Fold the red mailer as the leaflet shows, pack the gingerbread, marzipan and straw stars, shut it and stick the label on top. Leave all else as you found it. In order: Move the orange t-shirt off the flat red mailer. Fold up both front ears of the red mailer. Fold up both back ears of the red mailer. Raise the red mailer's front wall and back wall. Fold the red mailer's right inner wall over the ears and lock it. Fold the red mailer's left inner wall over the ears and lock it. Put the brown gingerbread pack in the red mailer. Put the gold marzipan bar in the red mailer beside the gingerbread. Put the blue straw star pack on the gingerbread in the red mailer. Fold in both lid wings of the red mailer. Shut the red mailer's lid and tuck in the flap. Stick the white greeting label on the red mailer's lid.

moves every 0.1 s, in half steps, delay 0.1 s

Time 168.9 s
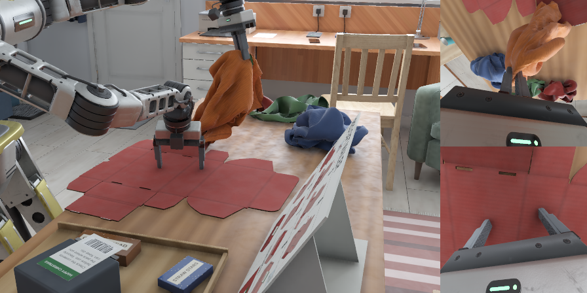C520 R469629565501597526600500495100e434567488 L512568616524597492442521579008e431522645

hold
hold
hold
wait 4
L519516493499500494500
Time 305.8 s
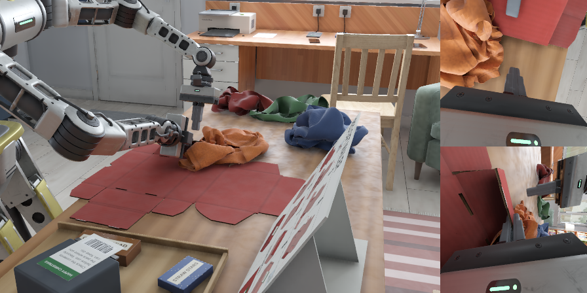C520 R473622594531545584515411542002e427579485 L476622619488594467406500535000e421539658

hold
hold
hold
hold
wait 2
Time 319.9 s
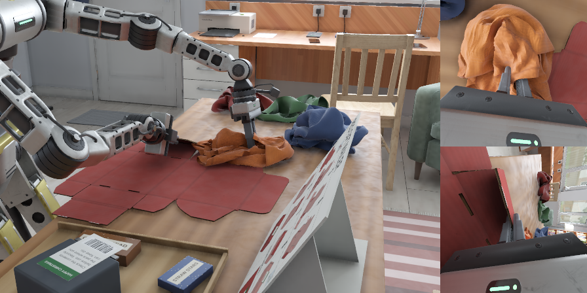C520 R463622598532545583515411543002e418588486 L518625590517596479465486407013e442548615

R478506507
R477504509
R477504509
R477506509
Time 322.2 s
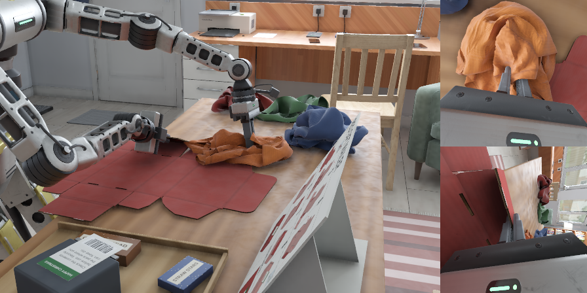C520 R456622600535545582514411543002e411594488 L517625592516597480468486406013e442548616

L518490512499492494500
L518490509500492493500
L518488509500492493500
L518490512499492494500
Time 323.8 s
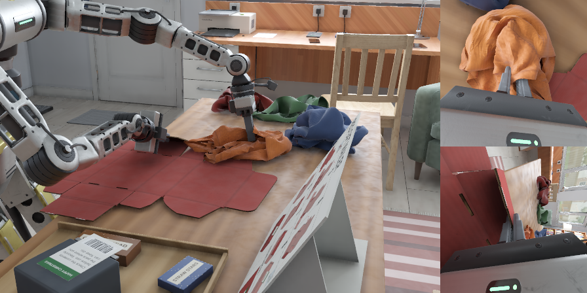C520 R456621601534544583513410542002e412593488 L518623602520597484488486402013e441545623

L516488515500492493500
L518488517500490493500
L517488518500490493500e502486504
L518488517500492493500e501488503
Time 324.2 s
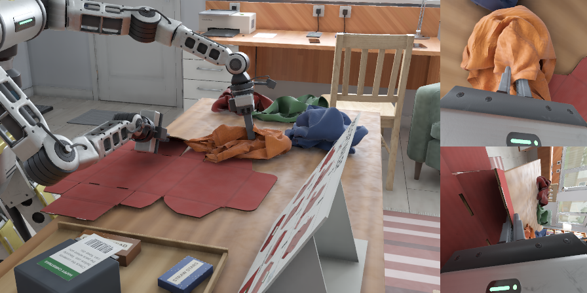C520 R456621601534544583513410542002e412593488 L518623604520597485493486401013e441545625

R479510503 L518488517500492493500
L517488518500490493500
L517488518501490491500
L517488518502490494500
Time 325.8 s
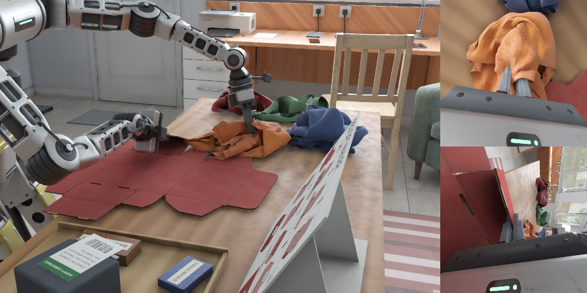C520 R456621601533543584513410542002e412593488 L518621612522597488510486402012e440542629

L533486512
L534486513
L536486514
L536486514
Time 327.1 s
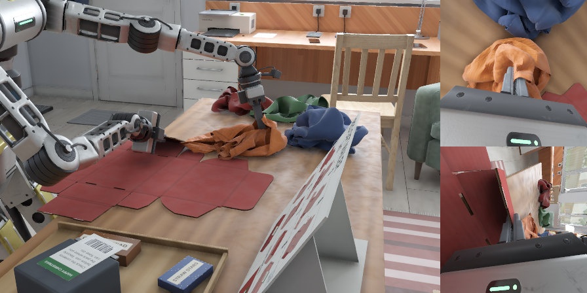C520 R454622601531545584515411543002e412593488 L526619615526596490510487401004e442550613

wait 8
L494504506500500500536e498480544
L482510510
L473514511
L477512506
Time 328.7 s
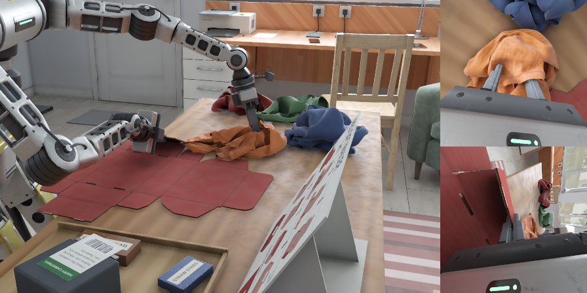C520 R454622601531545584515411543002e412593487 L521620616525596489509487401047e440543629

R530506484498496499500 L484434492500520512500
R536506481498496499500 L478436493500520512506
R539504480498496499500 L468442494500520512500
R539504480497496498500 L456454495500520512507e486458532
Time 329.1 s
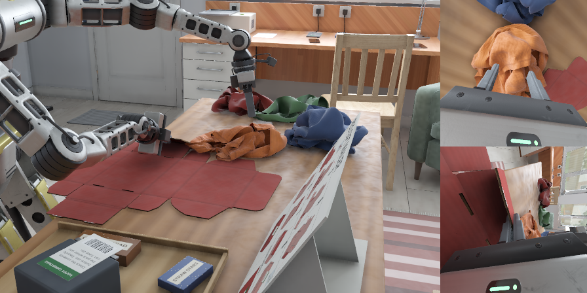C520 R458622599529545585514411543002e418588485 L518607615516598486497486401060e439535631

R534504484497496498500 L443470496500520512500e484462540
R525500488493498500500 L436484496498520513507e478470541
R513494492485500505500 L430492497498520513500e475474541
R504486498480500506500 L430494497500522512506
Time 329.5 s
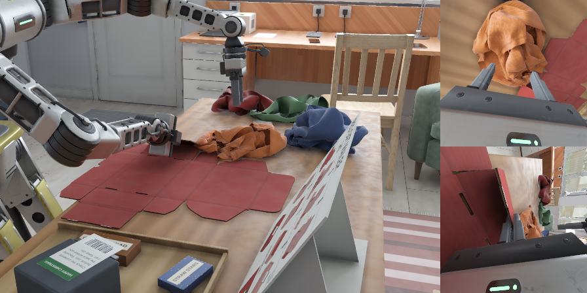C520 R465622596526547584514412545002e425580484 L506600614506599484483485403074e435527640

R500482500477498506500 L430494497500522512500
R500484500477498506500 L445494497499516509500
R500486500477500506500 L472496499498508506500
R500484500478500505500 L493500500501502503500
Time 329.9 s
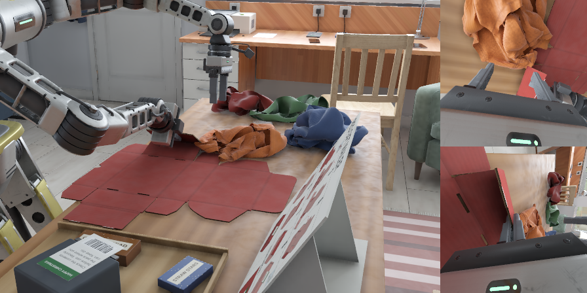C520 R465619595523561576518421558002e429575486 L492598613496599483470483406080e430524648

R500482500478500505500
R499488497482500505522
hold
R500500500
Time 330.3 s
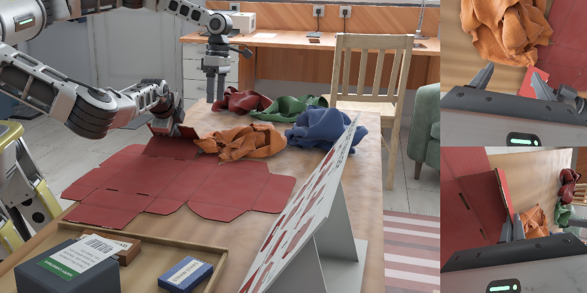C520 R465616595520573565522432570004e433569490 L491598613495599484470483406080e430523648

hold
hold
R500500500
R497488491
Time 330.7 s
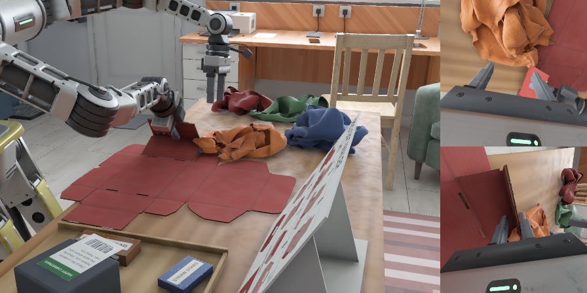C520 R465615595520574565522432570024e433569490 L491598613495598484470483406080e430523648

R491466470
R489446452498500499500
R485440447
R485448457499506504500
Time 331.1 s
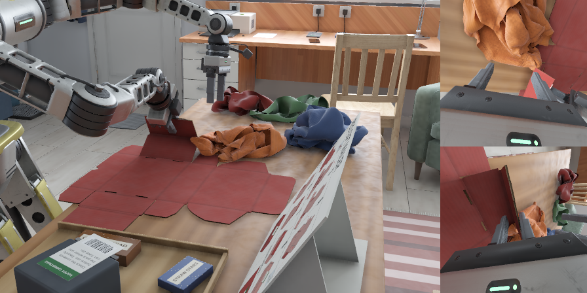C520 R463607588521574564521433571024e434566484 L491598613495598484470483406080e430524648

R491468477500518512500
R494484491498526518500
R493490496498530521500
R493490496498532521500
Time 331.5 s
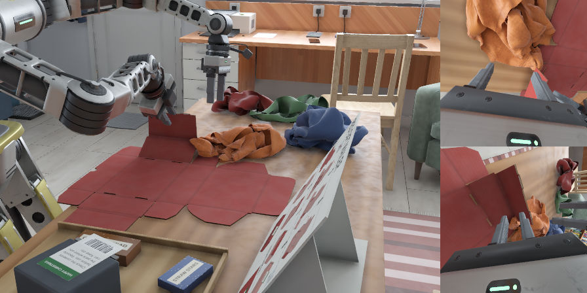C520 R461601583522577560537436567024e434563479 L491598613495598484470483406080e430524648

R492490497498532521500
R492490497497530519500
R494490498498530518500
R494488501498532518506
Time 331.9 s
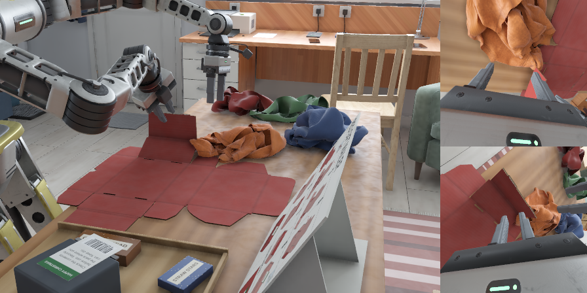C520 R459599582524581554561444557024e435564481 L491598613495598484470483406080e430524648

R492490502498532521500
R495490504498532521506
R495494508497530519500
R497496512498530518507
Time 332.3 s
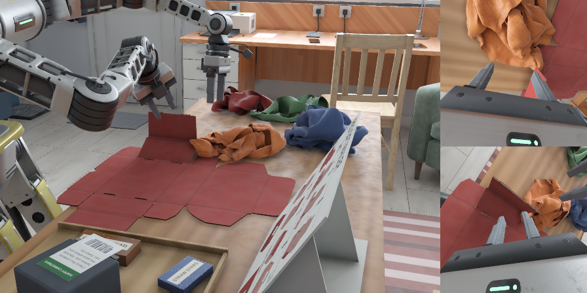C520 R458597583524585547580455540036e435564486 L491598613495599484470483406080e430524648

R498498513498532518500
R498502513497532519506
R498504513498530521500
R500502512500530519506
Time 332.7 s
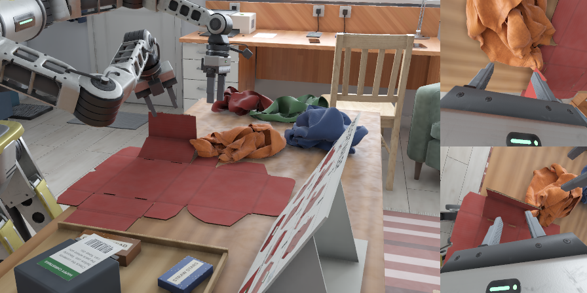C520 R458597586522589540593468521049e436564493 L491598613495599484470483406080e430524648

R501502513498532518500
R500502514497532519506
R500502514497530519500
R501502513500530519506
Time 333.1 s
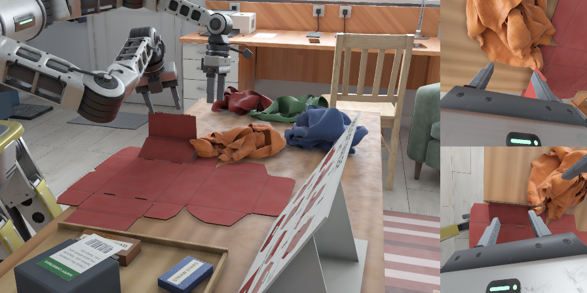C520 R458597588517592534598482498061e435564500 L491598613495599484470483406080e430524648

R500502512500532519500
R500504514498530518513
R500504522498528518500
R500504522498522513500
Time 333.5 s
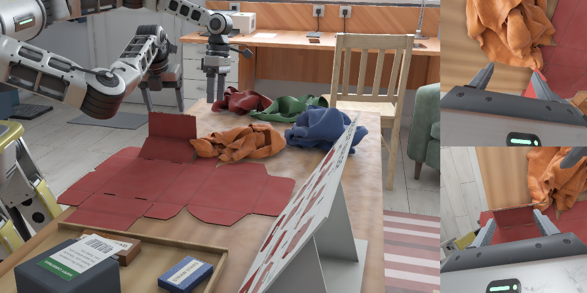C520 R458598591511595530597496476080e434564506 L491598613495599484470483406080e430524648

hold
R501500503
R501500498500500500500
hold
R499498502501508503488 L504500498500500500504
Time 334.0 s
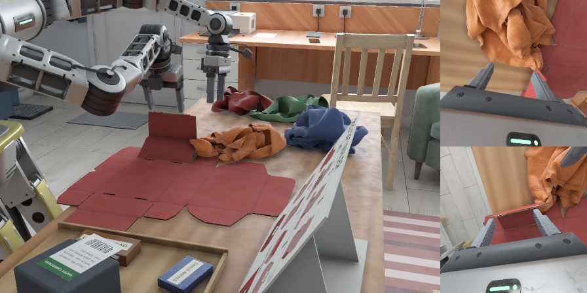C520 R458598594509595529595500469080e434564511 L491598613495599484470483406080e430524648

R494498501503520507500 L511500495497498501500
R492498502503532509488 L516500494
R491498499503536509500 L517500492497498501503
R490496501502536511488 L518500490497496501506
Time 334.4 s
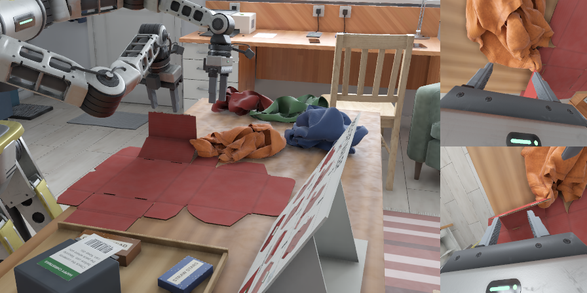C520 R457598594509595529590505457057e433565511 L493598613495598482471482406084e431524646

R490496501502536511500 L517500492497496501500
R489496502504534512495 L513500494497498501500
R490498501504534512500 L507500497
R492498502502536511500 L503500499
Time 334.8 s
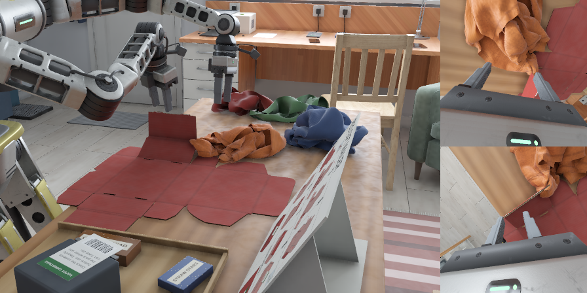C520 R455597594509595529575513435040e432567512 L497598611494598480473479406090e433526643

R492496502503536509500
R490498501505536511500
R490498501504536512500
R491498503502534511500e502498501
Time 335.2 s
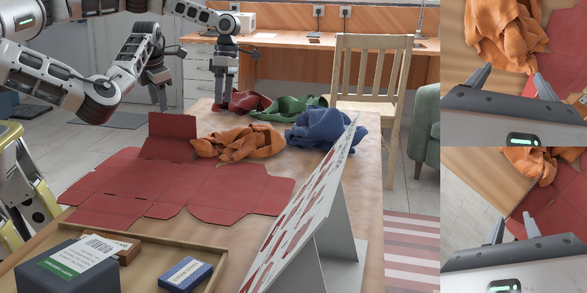C520 R453596594509595529553520418040e430570513 L497598611494598480473479406090e433526643

R491498503502534511500e504494498
R491500503502536511500e499500502
R489500502504536512500e500500500
R489500502504536512500e505496496
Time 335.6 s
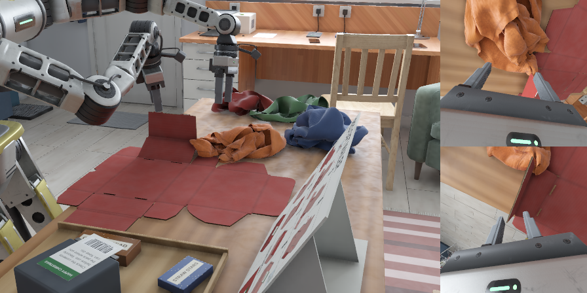C520 R451596595508595529528526407040e430570514 L497598611494598480473479406090e433526643

R491500503503536509500
R492502504503536509500
R491502506504534512500
R489502505504534512500e500498500
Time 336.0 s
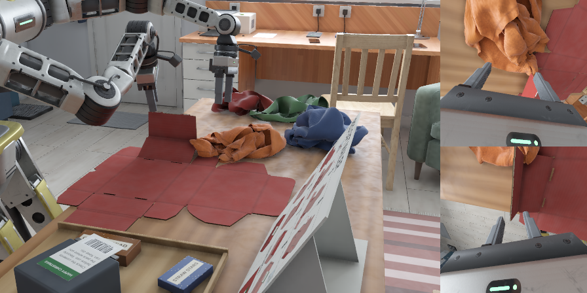C520 R449596595509595529500529404040e430570514 L497598611494598480473479406090e433526643

R489502505502534511500e504492498
R491510506502528508495e499500502
R494530513502514504500
R502544516502504501495
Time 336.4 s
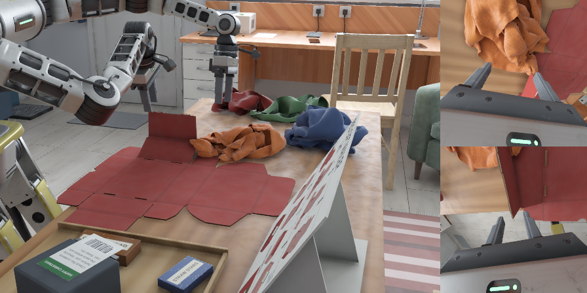C520 R446597597508595529475530408035e429570514 L497598611494598480473479406090e433526643

R505548515
R504540512
R503522507
hold
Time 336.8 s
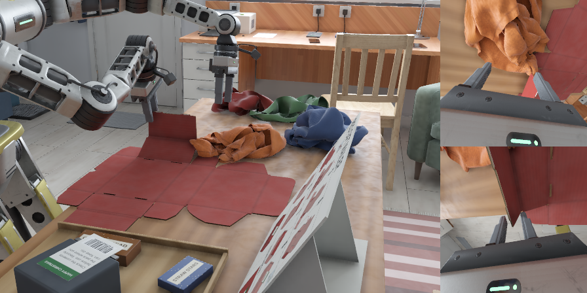C520 R447607600508595530473531409030e427574516 L497598611494598480473479406090e433526643

hold
R498498499500500500470
hold
hold
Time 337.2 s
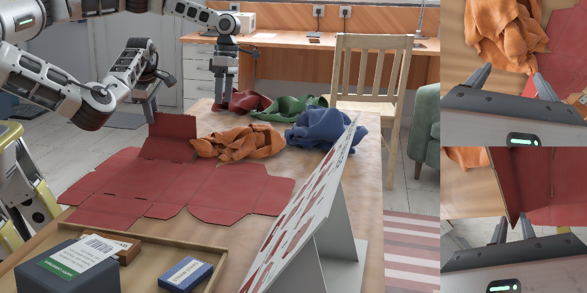C520 R447607600508595530473531409012e427574516 L497598611494598480473479406090e433526643

hold
hold
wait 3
R500502500501498498500
R501506498508498496500
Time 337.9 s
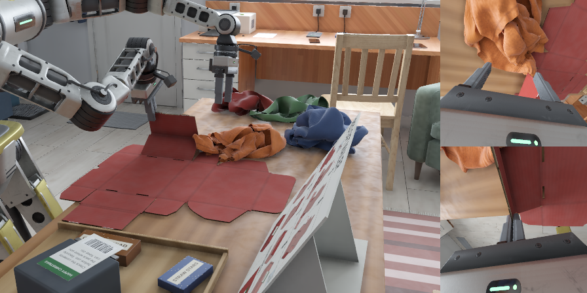C520 R447607600508595530473531409002e427574516 L497598611494598480473479406090e433526643

R501510498513500494500
R501512496515500495500
R499512497515500495500
R499514497513500494500
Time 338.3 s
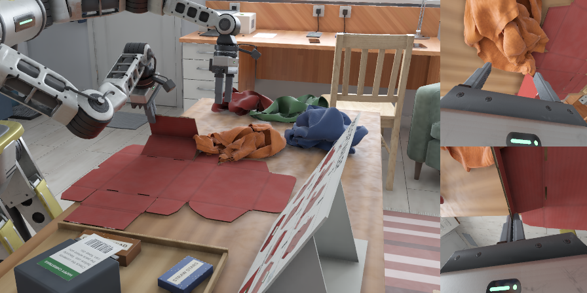C520 R447609600510592538474539412002e425578511 L497598611494598480473479406090e433526643

R499514497513500494500
R499514497514500497500
R499514497514500497500
R499514497515500495500
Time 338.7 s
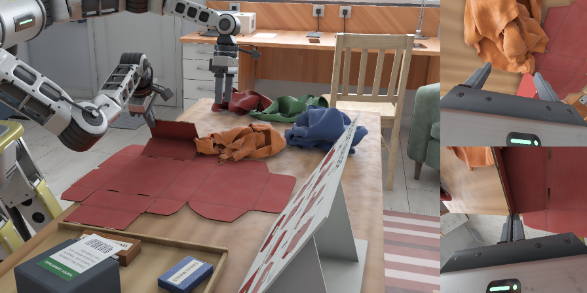C520 R447612599513587548476549416002e423582505 L497598611494598480473479406090e433526643

R498514496513500494500
R498514496512500496500
R499514494514500497500
R499514494515500495500
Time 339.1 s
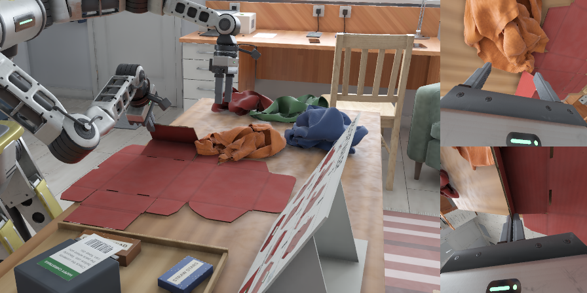C520 R447614599516581557478559422002e419587500 L497598611494598480473479406090e433526643

R499512497512502496500
hold
R500502500
hold
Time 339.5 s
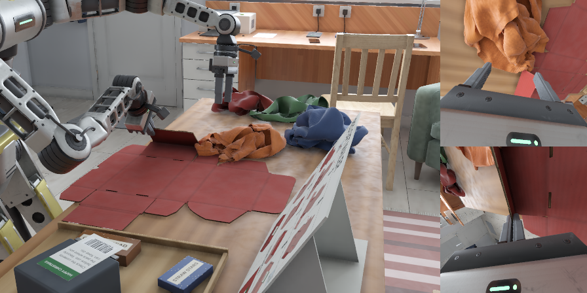C520 R446616598518575563479566428002e416590495 L497598611494598480473479406090e433526643

hold
L488516478507500497500
L478532457514500497503e506490487
L473538446517502497500e509486479
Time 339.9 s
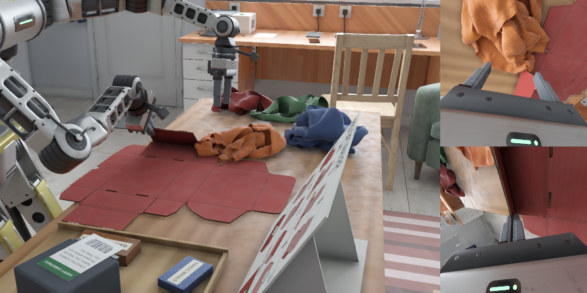C520 R446616598518575563478566428002e416590495 L495601608495598483472483405090e433526643

L475538447516502494500
R500502500 L474542452516502494500e511506479
L476546456515500495500e513518477
L483556467511500498500e514526475
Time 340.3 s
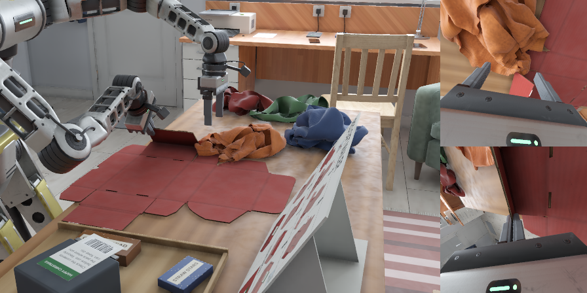C520 R446616598518575563478566428002e416590495 L490609597499600496471495404093e436525638

L490564482506500499503e514530475
Re507496497 L496566492503500499500
L499562497
L500550500
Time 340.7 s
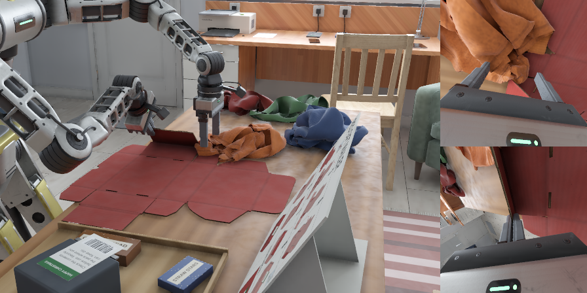C520 R446616598518575563478566428002e417590495 L488623593500600500471500404096e439531633

L498538499
L500520500
hold
hold
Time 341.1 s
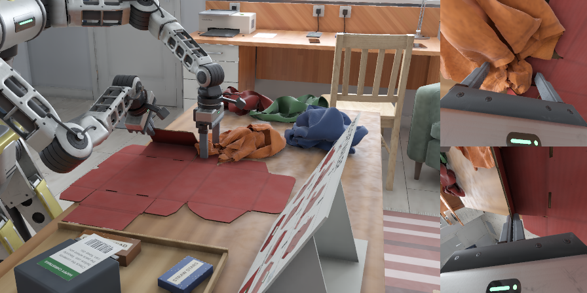C520 R446616598518575563478566428002e417590495 L488629593500600500471500404096e439536631

L500502500500500500464
hold
hold
hold
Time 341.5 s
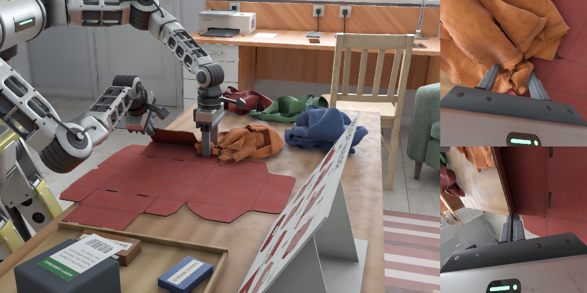C520 R446616598518575563478566428002e417590495 L488629593500600501471501404060e439536631

L498502499497500501490
L498502499497500501490
L500502500500500500490
L500502500500500500490
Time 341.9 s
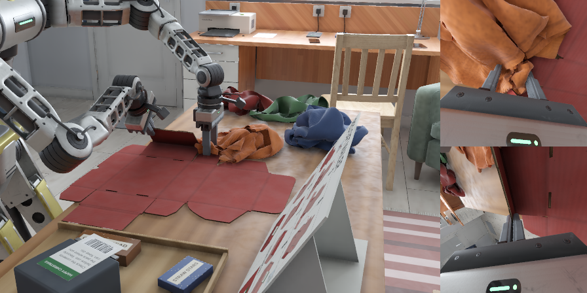C520 R446616598518575563478566428002e417590495 L488629593500600500471500404050e439536631

L500500500500500500490
L500500500500500500490
hold
hold
hold
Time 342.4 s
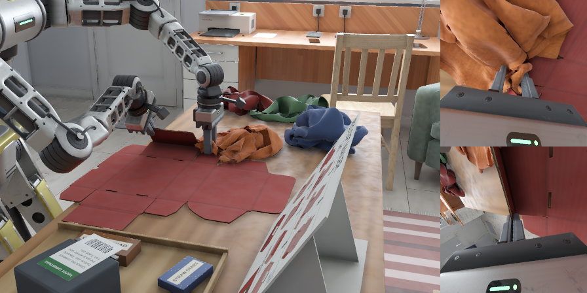C520 R446616598518575563478566428002e417590495 L488629593500600500471500404031e439536631

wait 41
L498502499499500502490
L498502499499500502490
L500502500500500500490
L500502500500500500490
L500502500500500500494
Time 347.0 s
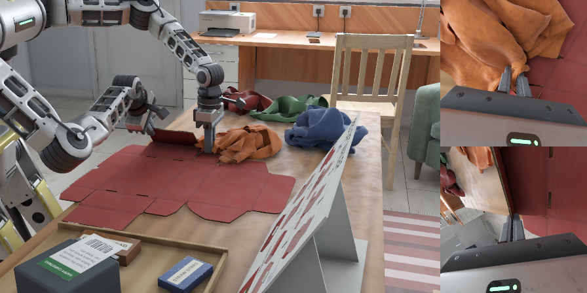C520 R446616598518575563478566428002e417590495 L488629593500600500471500404013e439536631

L501502498500500500494
hold
L500502500
hold
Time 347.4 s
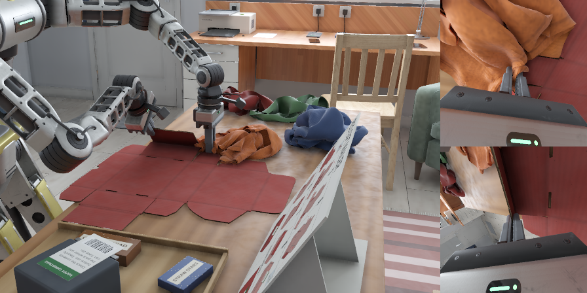C520 R446616598518575563478566428002e417590495 L488629593500600500471500404008e439536631

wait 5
L500500500
L504496501
L506492502
L507490500
L509492501500498500500
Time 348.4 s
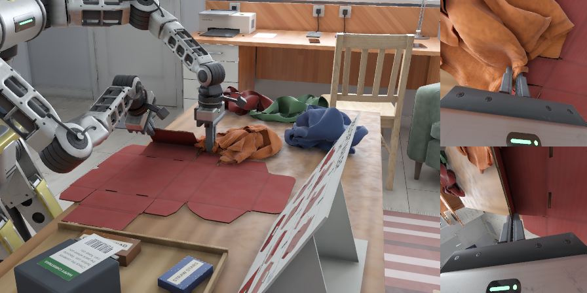C520 R446616598518575563478566428002e417590495 L489628593500600500471500404008e439536631

L511496502500494500500
L511500502500492500500
L513500502498492499500
L513498502498492499500
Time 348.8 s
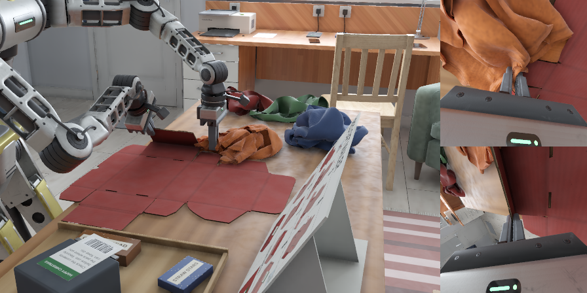C520 R447616598518575563478566428002e417590495 L491627594500600500475500403008e440536630

L513498502500492500500
L515498503500492500500
L515498503500492500500
L515496503501492498500
